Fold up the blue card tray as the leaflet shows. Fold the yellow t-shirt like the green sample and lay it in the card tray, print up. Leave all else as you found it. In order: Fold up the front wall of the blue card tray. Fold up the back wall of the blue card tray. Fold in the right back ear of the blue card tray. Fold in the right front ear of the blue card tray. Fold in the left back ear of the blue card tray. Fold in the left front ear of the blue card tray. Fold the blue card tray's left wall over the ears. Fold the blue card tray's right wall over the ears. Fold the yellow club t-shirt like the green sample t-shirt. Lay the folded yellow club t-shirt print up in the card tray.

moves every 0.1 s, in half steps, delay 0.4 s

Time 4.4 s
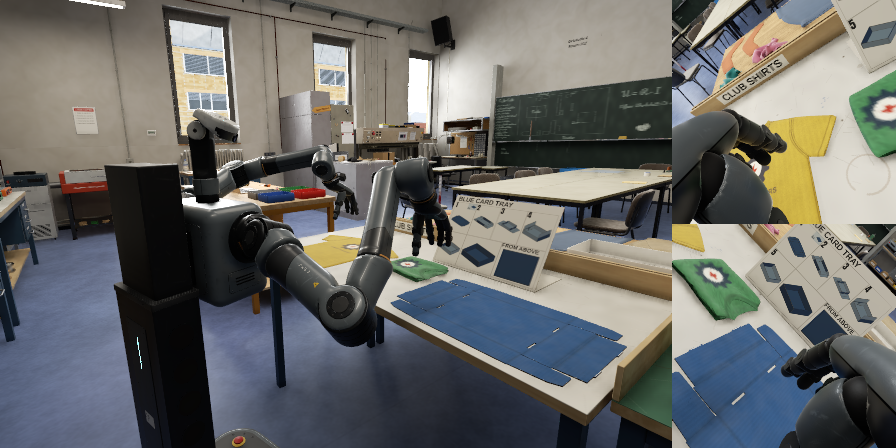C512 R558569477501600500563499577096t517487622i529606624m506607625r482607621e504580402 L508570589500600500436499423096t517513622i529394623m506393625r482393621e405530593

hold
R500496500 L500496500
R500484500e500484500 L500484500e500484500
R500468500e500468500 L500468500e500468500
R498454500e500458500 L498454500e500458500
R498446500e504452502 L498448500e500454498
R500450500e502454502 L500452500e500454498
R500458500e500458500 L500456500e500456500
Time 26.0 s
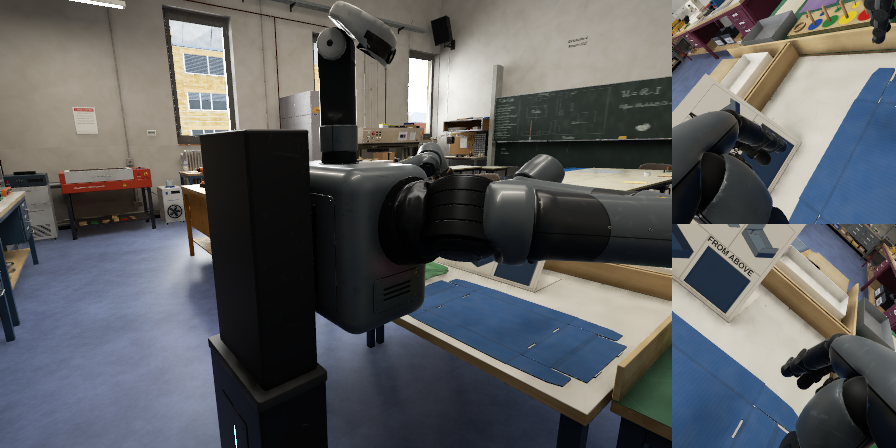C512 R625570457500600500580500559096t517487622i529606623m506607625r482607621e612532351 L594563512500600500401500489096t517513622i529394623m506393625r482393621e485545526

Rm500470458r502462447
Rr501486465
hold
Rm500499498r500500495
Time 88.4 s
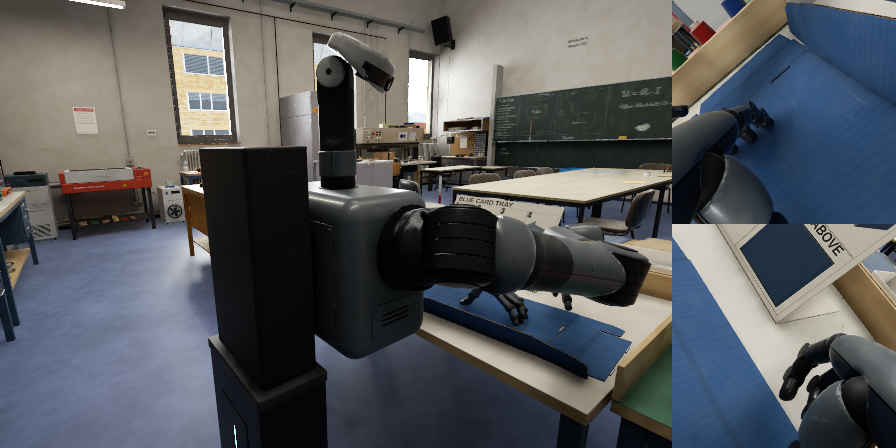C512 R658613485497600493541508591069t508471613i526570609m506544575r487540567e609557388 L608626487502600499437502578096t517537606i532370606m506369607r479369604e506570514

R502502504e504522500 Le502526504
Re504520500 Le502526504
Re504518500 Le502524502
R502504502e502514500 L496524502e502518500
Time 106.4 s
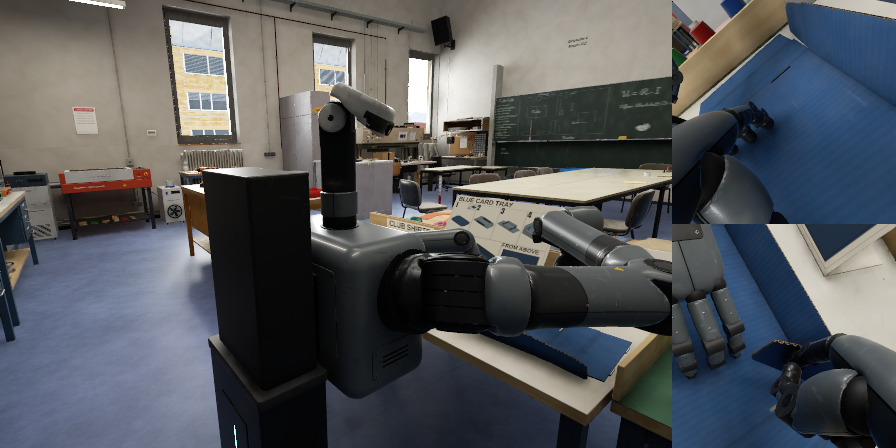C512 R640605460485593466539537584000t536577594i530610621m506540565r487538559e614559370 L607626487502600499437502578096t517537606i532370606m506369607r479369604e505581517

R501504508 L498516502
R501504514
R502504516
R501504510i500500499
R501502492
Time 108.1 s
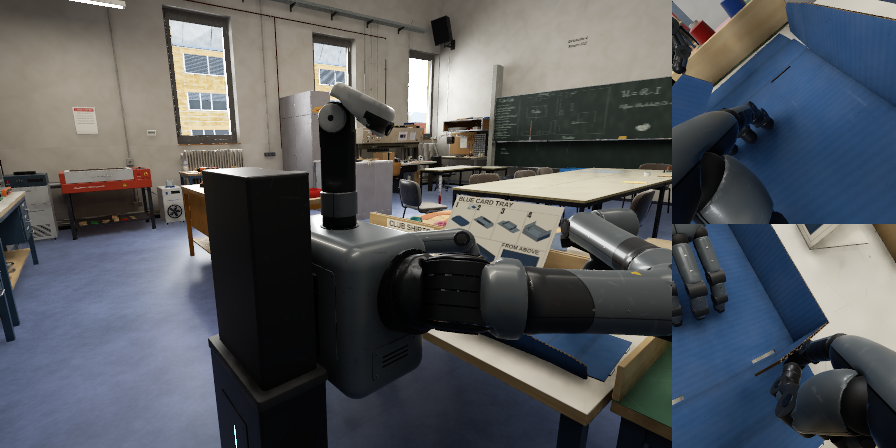C512 R650604445485593466539537584000t536577594i530611620m506540565r487538559e614557359 L607626487502600499437502578096t517537606i532370606m506369607r479369604e505581517

R506450499
R502468500
R502490502 Lm500505504
hold
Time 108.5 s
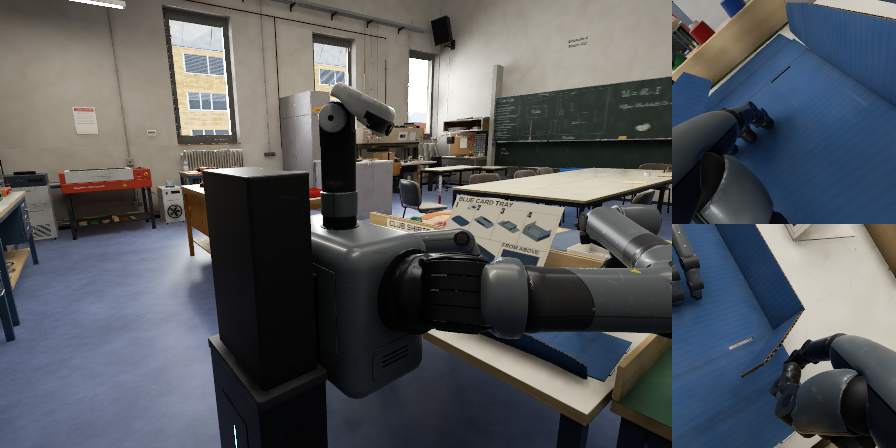C512 R657600442484593466539537584000t536577594i530611620m506540565r487538559e614556360 L607626487502600499437502578096t517537606i532370606m506369607r479369604e505581517

hold
hold
hold
L498518502
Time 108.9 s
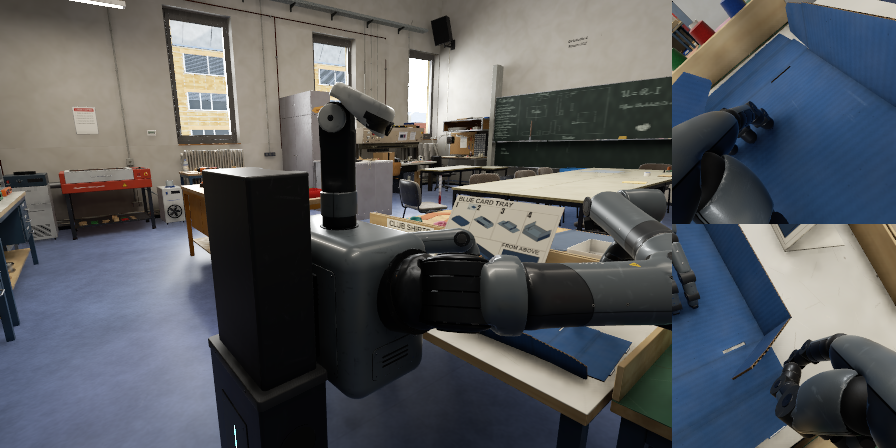C512 R658593442485593466539537584000t536577594i530611620m506540565r487538559e614553361 L607626487502600499437502578096t517537606i532370606m506369607r479369604e506581517

Re500490500 Le502496498
Re500486498 Le502492496
Re500484498 Le501488494
Re500484498 Le501486494
Re500480498 L498520502e501482492
R500504502e500478498 Le503480492
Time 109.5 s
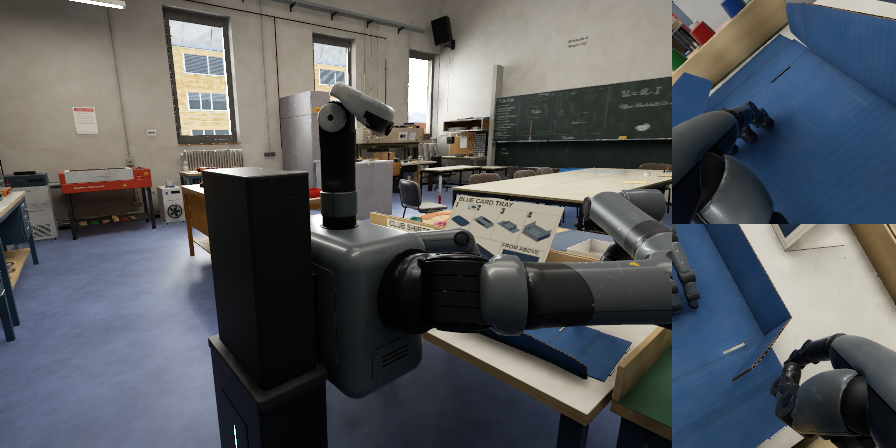C512 R658593442485593466539537584000t536577594i530611620m506540565r487538559e614553361 L607626487502600499437502578096t517537606i532370606m506369608r479369604e505581517

Re500476498 Le503480490
Re500476498 Le503480490
Re500476498 Le503478490
Re500478498 Le503478490
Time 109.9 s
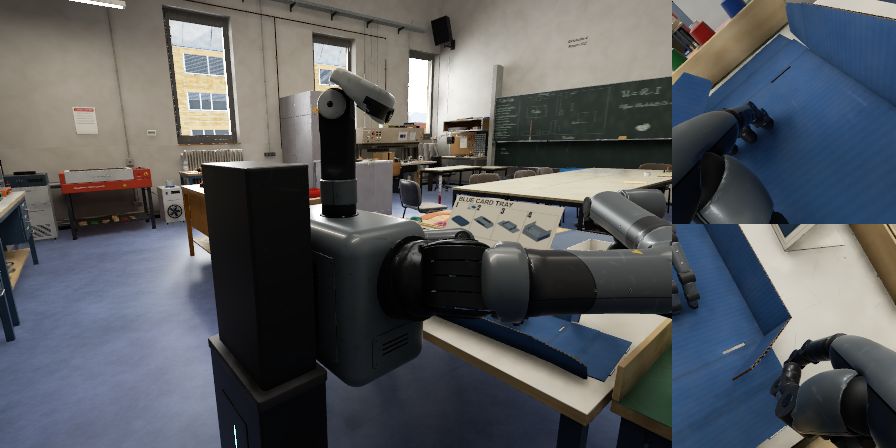C512 R658593442485593466539537584000t536577594i530611620m506540565r487538559e614549360 L607626487502600499437502578096t517537606i532370606m506369608r479369604e505577516

Re500478500 Le505478487
Re498476500 L496518504m500505503e505478487
Re498478500 Le505480489
R502502502e500484500 Le505486491
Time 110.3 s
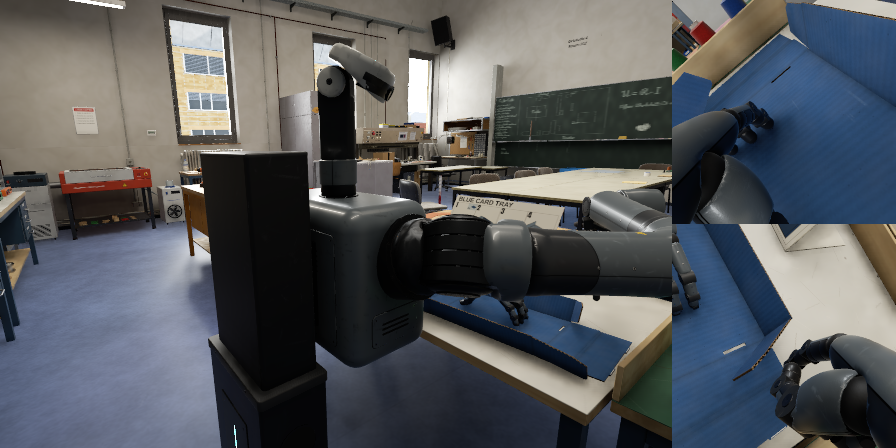C512 R658593442485593466539537584000t536577594i530611620m506540565r487538559e614544360 L607626487502600499437502578096t517537606i532370606m506369608r479369604e506572515

R502500502e500488500 Le503490494
L496516502
R502500502 L496516504
hold
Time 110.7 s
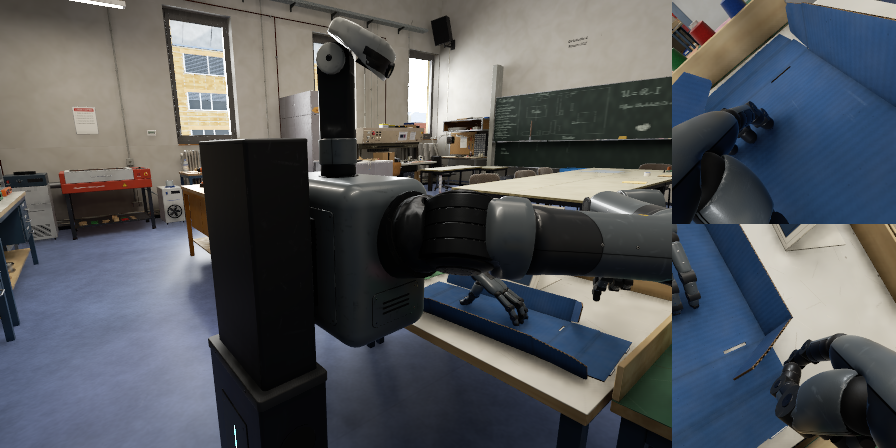C512 R658593442485593466539537584000t536577594i530611620m506540565r487538559e613539360 L608626487502600499437502578096t517537606i532370606m506369607r479369604e506567513

R502500502 Lt500498502
hold
hold
R473504475500498500500
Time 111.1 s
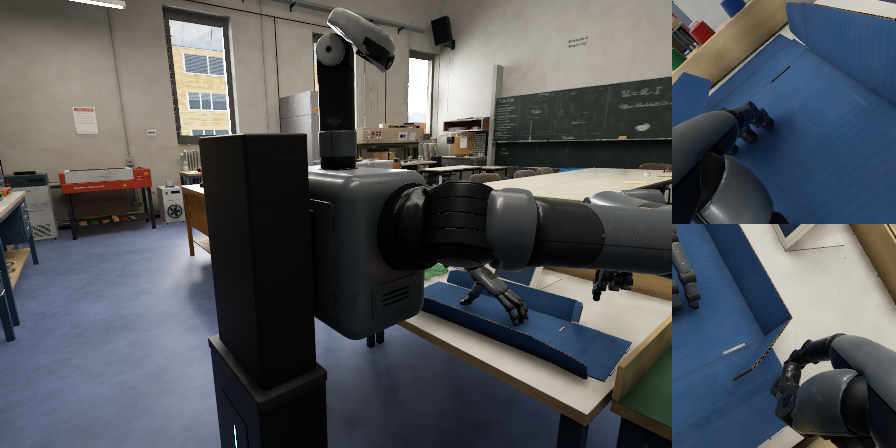C512 R658593442485593466539537584000t536577594i530611620m506540565r487538559e613537360 L608626487502600499437502578096t517537606i532370606m506369607r479369604e506565512

R444506446500494500500 Lm500505504
R432506431500494500500 L496516502
R432506431500494502500
R431508435498494502500
R431508435498494502500e466464423
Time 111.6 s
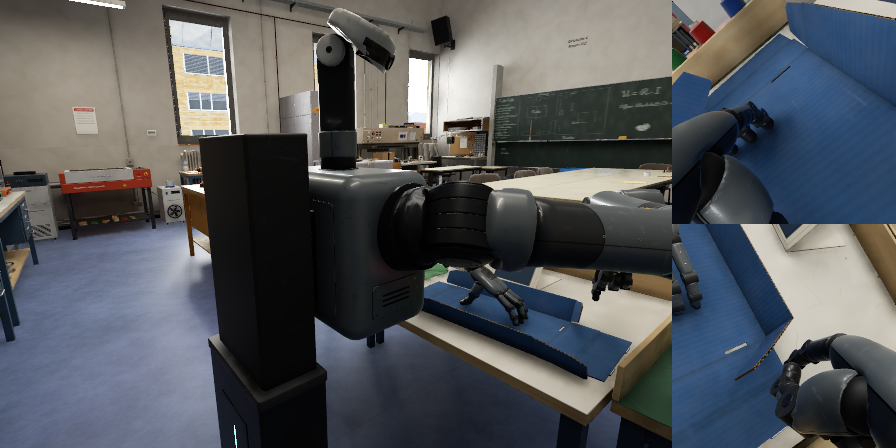C512 R656593440485593466538537585000t536577594i530611620m506540565r487538559e613537357 L607626487502600499437502578096t517537606i532370606m506369607r479369604e506565512

R433508435500494502500e462460430
R433508435500494502500e459456436
R431508435498494502500
R433508437498494502500
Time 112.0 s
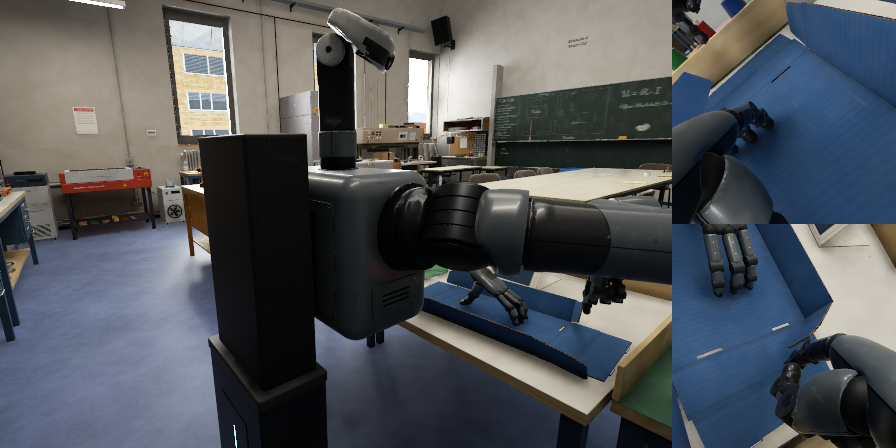C512 R640595425487593465534537586000t536577594i530611620m506540565r487538559e608533338 L607626487502600499437502578096t517537606i532370606m506369607r479369604e506565512

R433508435498494502500 Lt501499501
R437512438500494502500 Lm500506503
R462530464
R489548489
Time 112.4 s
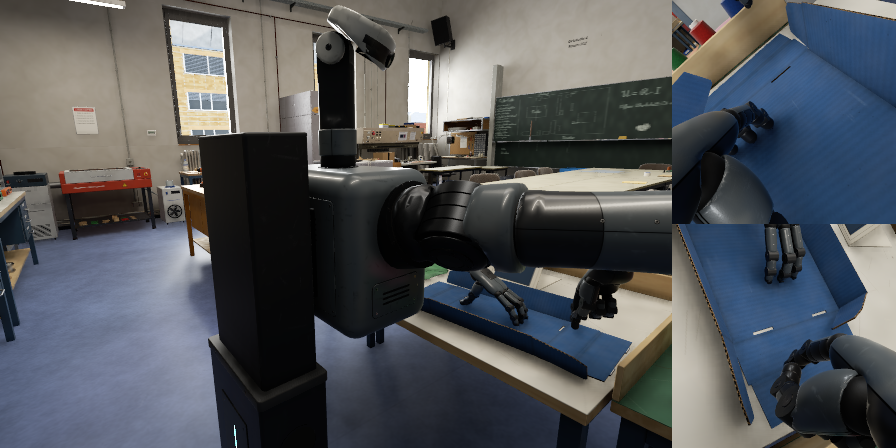C512 R625596411489593465530537588000t536577594i530611620m506540565r487538559e599524323 L607626487502600499437502578096t517537606i532370606m506369607r479369604e506565512

R502558504 L498516504
R507556505
R519534506 L496516504
R533512509
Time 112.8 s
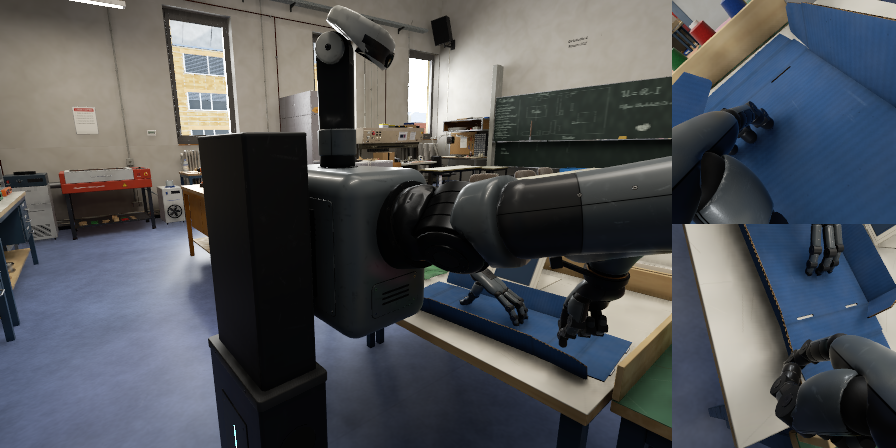C512 R613599399490593465527537589000t536577594i530611620m506540565r487538559e589513315 L607626487502600499437502578096t517537606i532370606m506369607r479369604e506565512

R542502516
R545500523 Lm500506504
R544496532i500499501
R540490538
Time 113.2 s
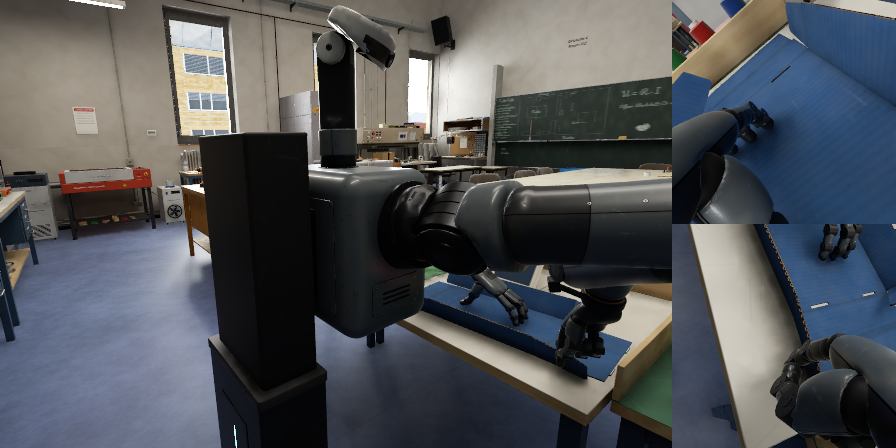C512 R614610399489593464526537589000t536577594i530611620m506540565r487538559e592520316 L608626487502600499437502578096t517537606i532370606m506369607r479369604e506565512

R533486543
R525484550e526520536
R518484552
R510482553i500501499
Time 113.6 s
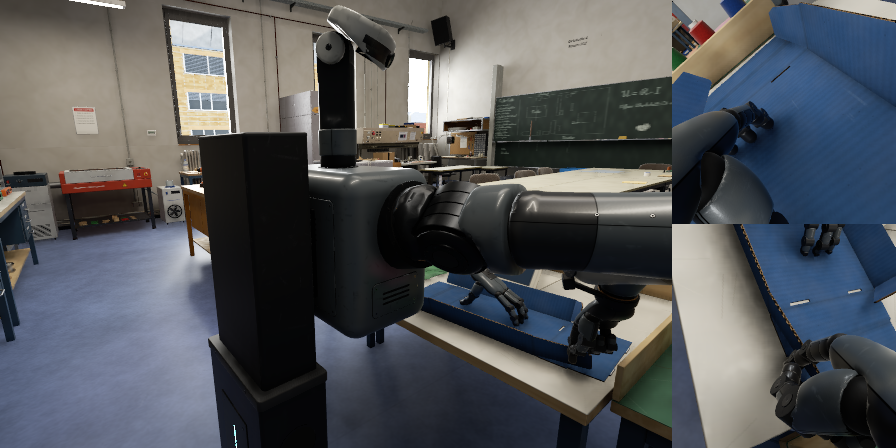C512 R623610404489593464526537589000t536577594i530610620m506540565r487538559e596525320 L608626487502600499437502578096t517537606i532370606m506369607r479369604e506565512

R500486554i500502499
R492490555 Lm500506505
R484494554
R477494551
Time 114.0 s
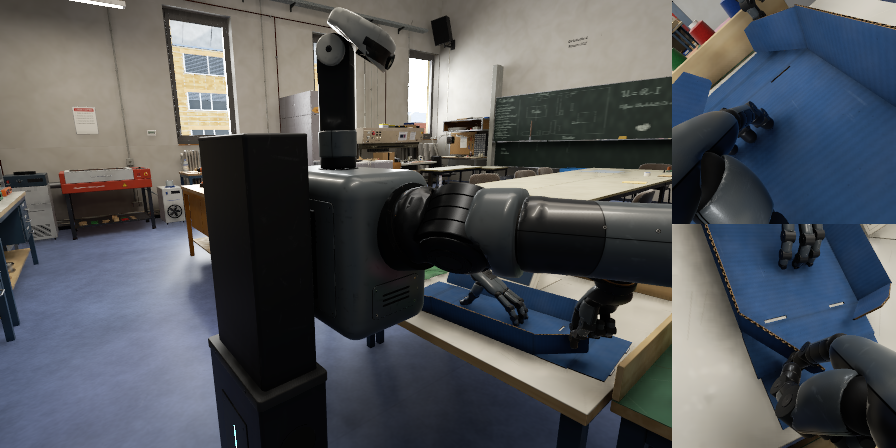C512 R628606414489593464526537589000t536577594i529609621m506540565r487538559e602530327 L607626487502600499437502578096t517537606i532370606m506369607r479369604e506565512

R473498545
R468502540
R465506532
R464506526
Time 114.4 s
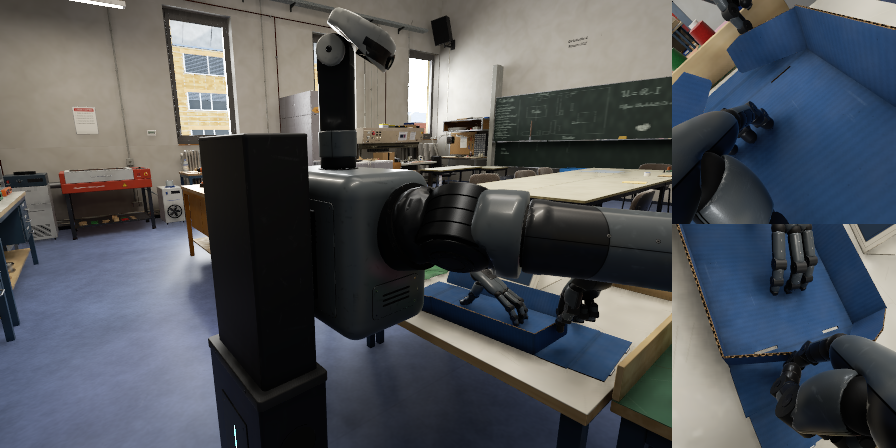C512 R626604425489593464527537589000t536577594i530610621m506540565r487538559e606535335 L607626487502600499437502578096t517537606i532370606m506369608r479369604e506565512

R468508519
R473508513 Lm500506503
R479506508 L498518502
R485506506
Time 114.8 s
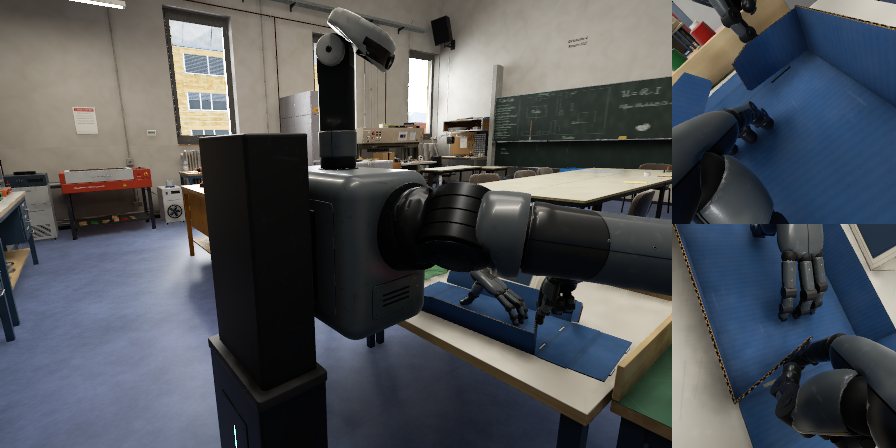C512 R620604433489593464527537589000t536577594i530610621m506540565r487538559e609539340 L607626487502600498437502578096t517537606i532370606m506369608r479369604e506565512

R492504503
hold
Lt500498502
hold
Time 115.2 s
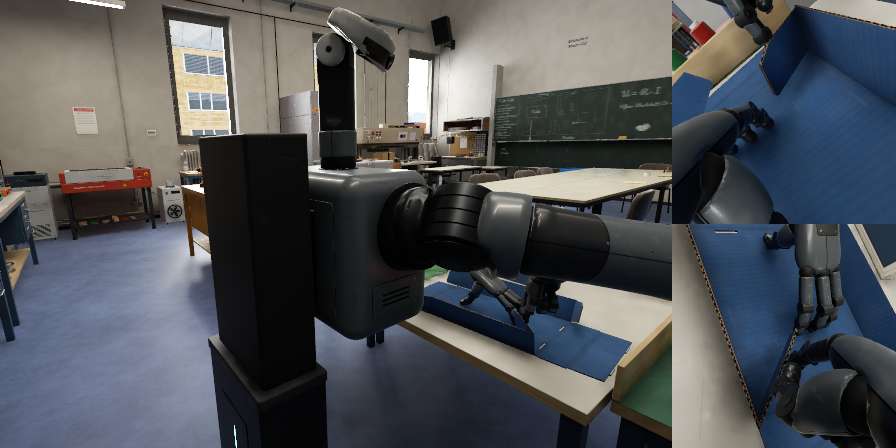C512 R613605436489593464527537589000t536577594i530610621m506540565r487538559e609540343 L608626487502600499437502578096t517537606i532370606m506369608r479369604e506565512

R504502502
R518498498
R531496493
R543494483
R548494475
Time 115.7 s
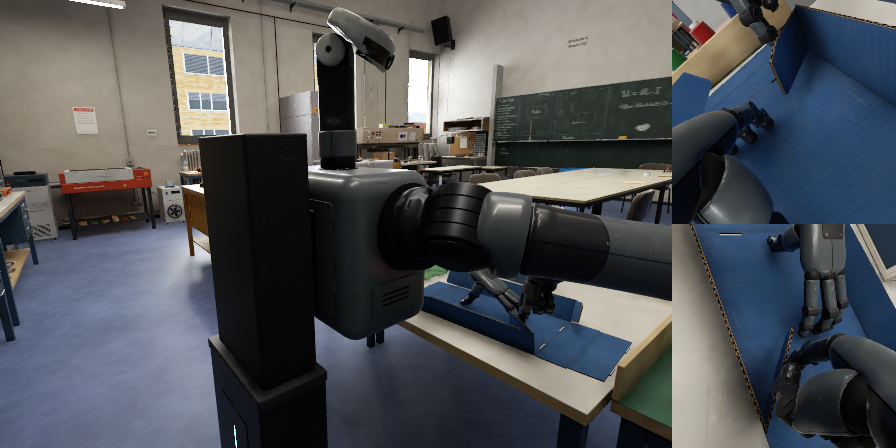C512 R612605436489593464527537589000t536577594i530610620m506540565r487538559e609541343 L608626487502600499437502578096t517537606i532370606m506369607r479369604e506565512

R547498469i500499500
R542500463e492480477
R536504456e489476473
R529506453 L496512504m500505504
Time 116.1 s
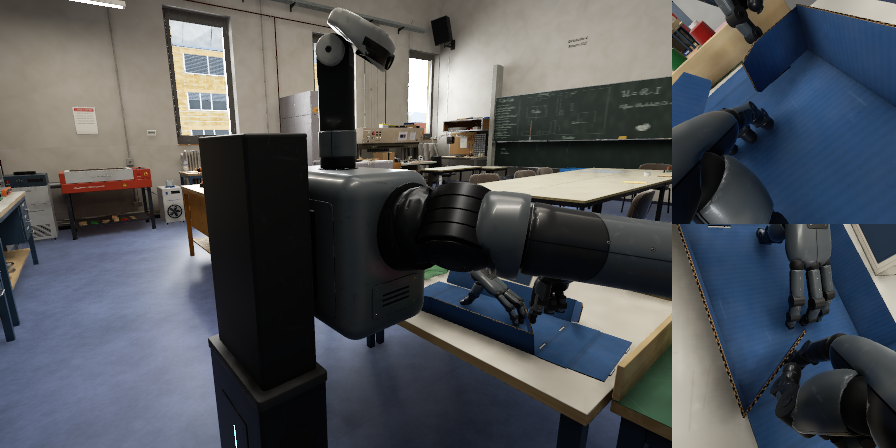C512 R618604434489593464527537589000t536577594i530611620m506540565r487538559e609539341 L608626487502600499437502578096t517537606i532370606m506369607r479369604e506565512

R520504456 L496488504
R512498461 L498460504
R505482467 L499442508502492502500t501500500m500502501
R500462480 L493440513500486500500t500501498m500497497
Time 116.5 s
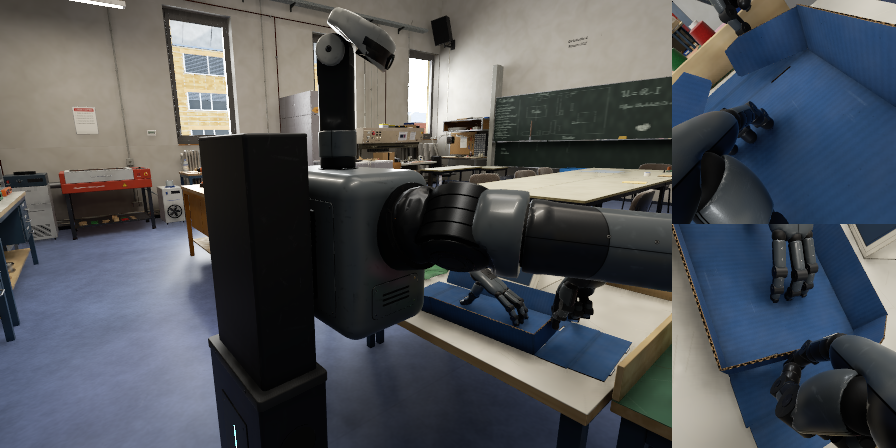C512 R627604425489593464527537589000t536577594i529610620m506540565r487538559e607535335 L608626487502600499437502578096t517537606i532370606m506369607r479369604e506565512

R497444494 L490444515500482500500m500496496
R499438506 L493446515500482500500m500496497
R501458508 L496446517500482500500t500501499m500498499
L495450515500484500500
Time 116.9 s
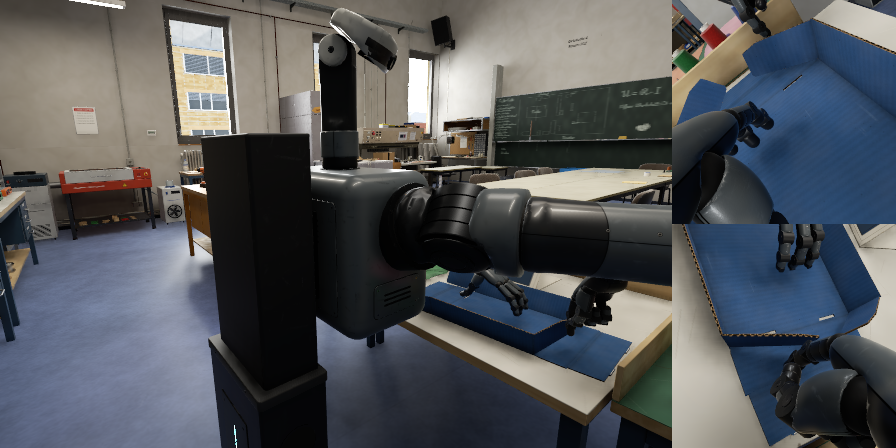C512 R629601417489593464527537589000t536577594i530610620m506540565r487538559e603531329 L607617488500600500434500575096t517536607i532370606m506373611r479369604e505562514

L497470508500490500500
R500500498 L500490500
hold
hold
